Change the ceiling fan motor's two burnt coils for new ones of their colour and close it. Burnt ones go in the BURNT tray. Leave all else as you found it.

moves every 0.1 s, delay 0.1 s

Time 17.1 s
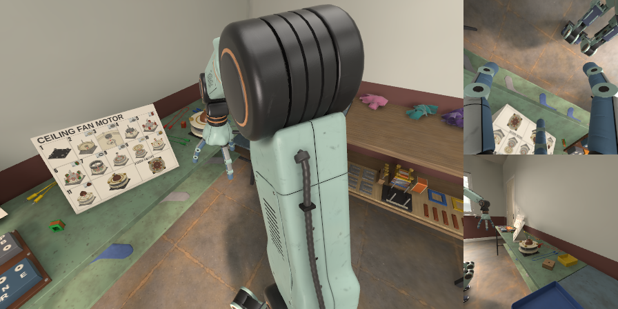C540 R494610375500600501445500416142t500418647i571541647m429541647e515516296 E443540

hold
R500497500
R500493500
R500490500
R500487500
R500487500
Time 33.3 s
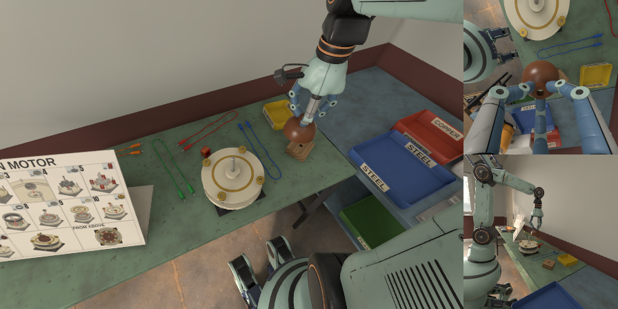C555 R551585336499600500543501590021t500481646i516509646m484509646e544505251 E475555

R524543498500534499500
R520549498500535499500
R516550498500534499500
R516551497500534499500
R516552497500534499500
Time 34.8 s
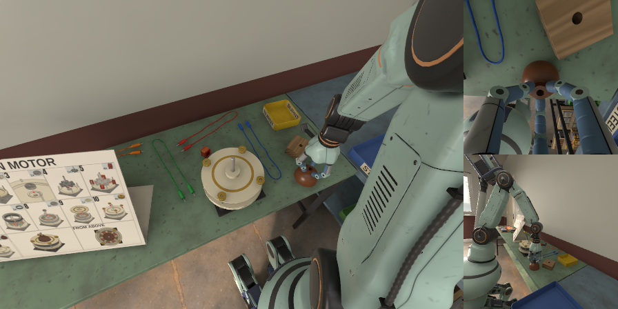C555 R571642334500600500600500492021t500481646i516509646m484509646e550511283 E475555

hold
Rt500508497i492493496m509493496
Rt500501500i499500500m501500500
Rt500498500i502501500m498501500
Rt500496500i503502500m497502500
Rt500496499i504502499m496502499
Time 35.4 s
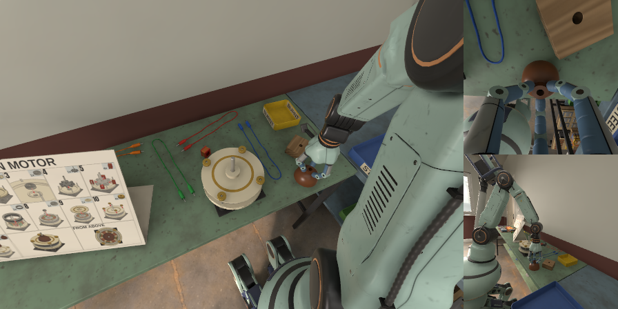C555 R571642334500600500600500492025t500479647i517510646m482510647e550511283 E475555

hold
Rt500498500i503502500
Rt500498501m498501501
R500499500m499501501
R500497500i501501501
R499492500
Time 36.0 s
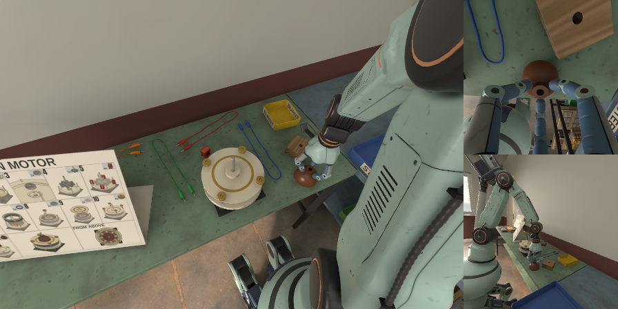C555 R571641334500600500600500492034t500475647i521512646m478512647e550511283 E475555

R497485500500501500500
R492477500500502500500
R485469500500503500500
R478462500500504500500
R473459500499506500500
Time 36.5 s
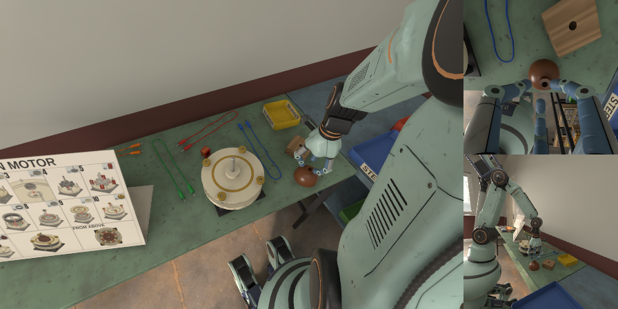C555 R567631334500600500599500490035t500474647i522513647m478513647e547508274 E475555

R470459500499507500500
R468459500500507500500
R465462500500507500500
R463467500500507501500
R459476501500507501500
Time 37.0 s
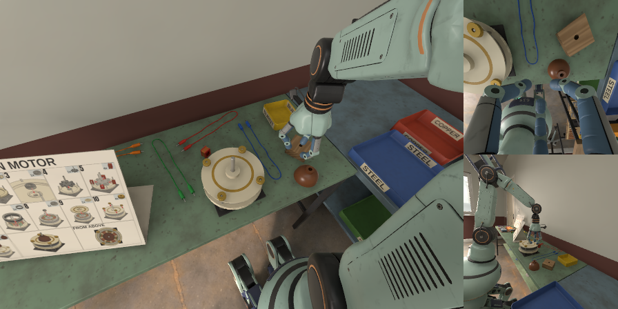C555 R552610334501600501598499479035t500474647i522513647m478513647e545505257 E475555

R454484500499507501500
R451493499499507501500
R448498500500507500500
R446500500500506500500
R447501500500506501500
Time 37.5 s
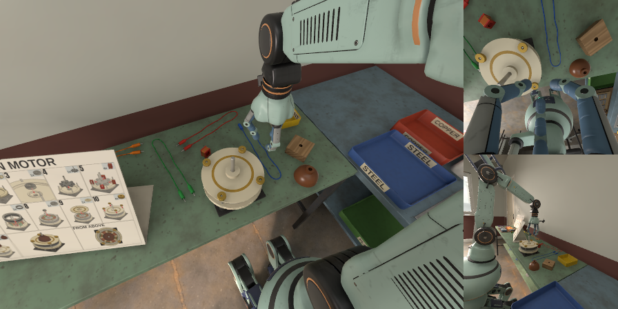C555 R524600334501600500593499464035t500474647i522513647m478513647e547505257 E475555

R447503500500507501500
R449506500500507501500
R453514500500507501500
R460524500500507501500
R469531500500507501500
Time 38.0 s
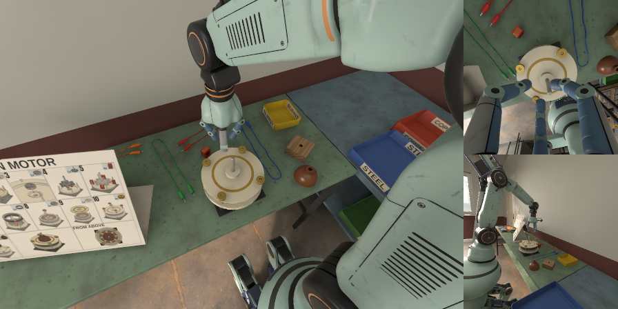C555 R496603334502600500588499453035t500474647i522513647m478513647e542507269 E475555

R477534500500506501500
R485529500500504501500
R491521500500503501500
R495512500
hold
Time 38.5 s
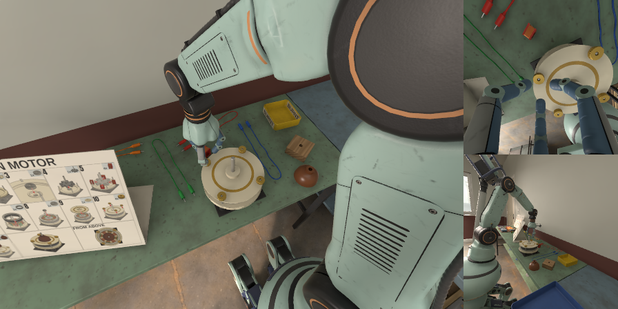C555 R485618334501600500583499445035t500474647i522513647m478513647e533511278 E475555

hold
R500500500
hold
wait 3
R500504500
R500508500
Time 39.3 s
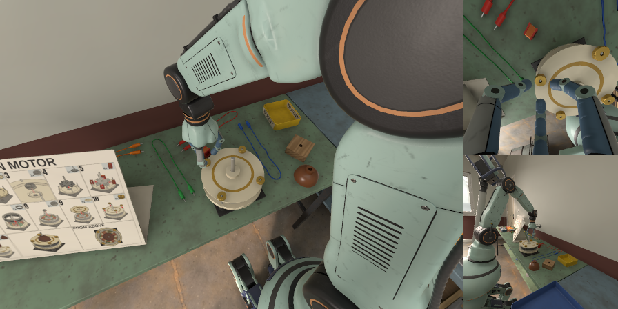C555 R484619334500600500583500444035t500474647i522513647m478513647e533511279 E475555

R500512500
R500516500
R500516500
R500513500
R500508500
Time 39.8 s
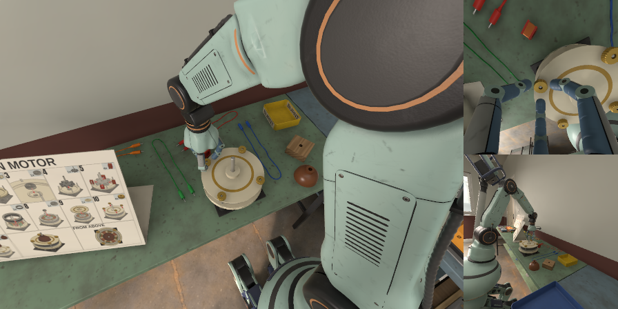C555 R484626334500600500583499444035t500474647i522513647m478513647e531513281 E475555

R500505500
hold
hold
hold
Rt500506500i495497500m505498500
hold
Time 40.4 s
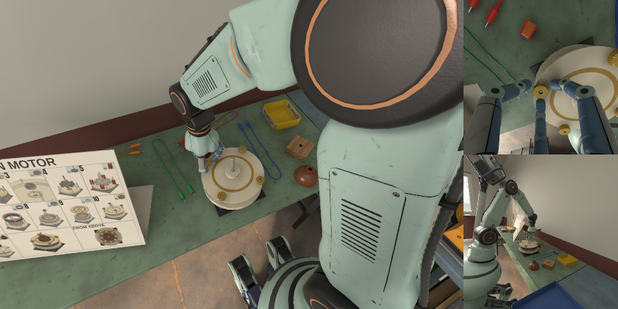C555 R484629334500600500583500444035t500474647i522513647m478513647e530514282 E475555

R500500500500499500500t500506500m505497500
Rt500506500i495497500m505497500
Rt500506500i495497500m505497500
R500500500500498500500t500500499i499499500m505497500
R500500500500488500500t500505497i494497497m505497497
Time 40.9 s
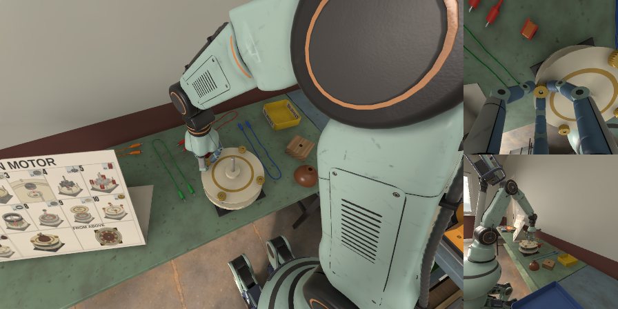C555 R484629334500600500584500445022t500482648i517510648m484509647e530514282 E475555

R500501500500476500500t500513494i485491492m514492492
R500500500500461501500t500517493i481488489m518490489
R500500500499449501500m518491490
R500500499499444500500t500515493i482488489m519490489
R500500499500443500500t500517491i480487487m521488486
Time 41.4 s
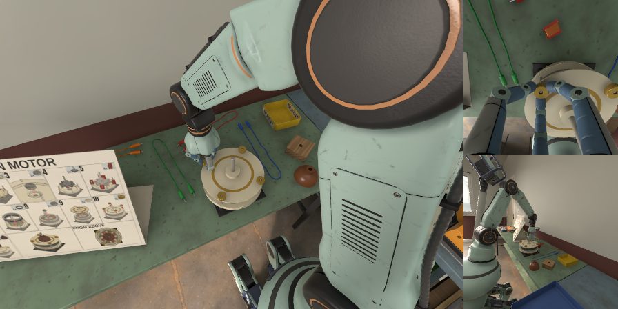C555 R484629335500600500600500498019t500483647i515509647m485509647e530514282 E475555

R500500500500443501500t500519490i477486485m523487485
R500500500500444500500m524486484
R500500500500444500500t500519490i477486485
R500500500499443500500
R500499500499444500500
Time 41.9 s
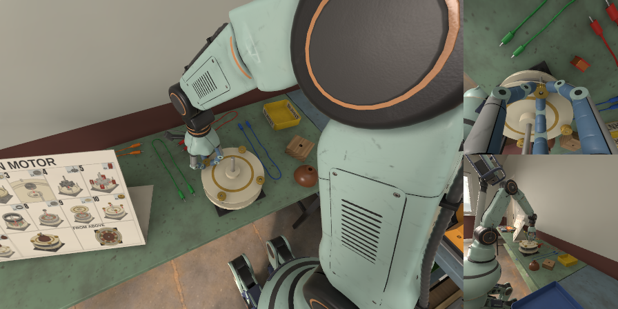C555 R484629334500600500549499587018t500483646i515509646m485509646e530514282 E475555

R500500500499444501500
R500500500500444501500
R500500500500443500500
R500500500500444500500
R500500500499443500500
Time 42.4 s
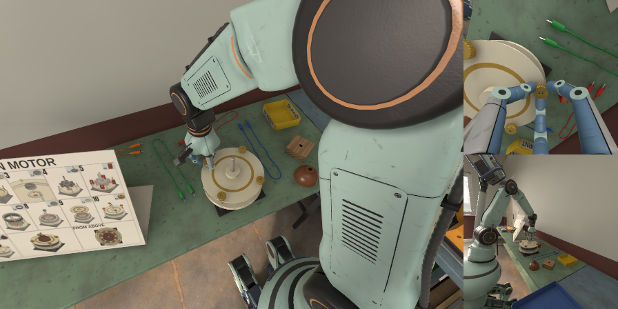C555 R484629334500600500457500590018t500483646i515509646m485508646e530514282 E475555

R499500500499443500500
R499500500500443500500
R499500500500443501500
R499500500499443500500
R499500500499442500500m525488484
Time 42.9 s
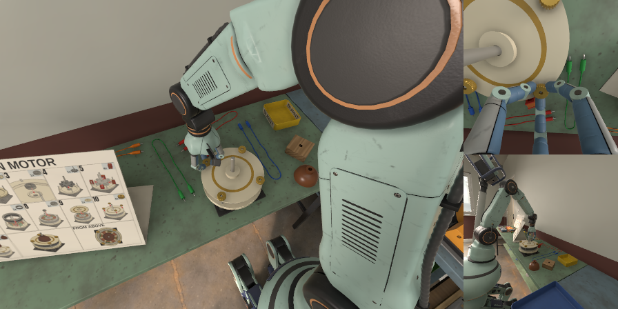C555 R484629334500600500400500494018t500483647i515509646m484508646e530514282 E475555

R499500500500444501500
R499500500500444501500
R499500499500443500500
R499500499500443500500
R500500499499443500500
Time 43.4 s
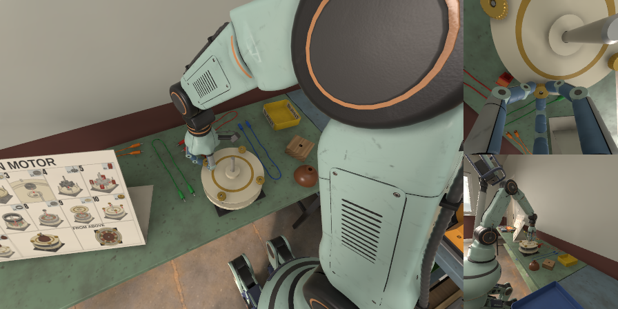C555 R484629335500600500458500409018t500483647i515508646m485508646e530514282 E475555

R500500499499444500500
R500500499500447500500
R500500499500467500500
R500500499500488500500
hold
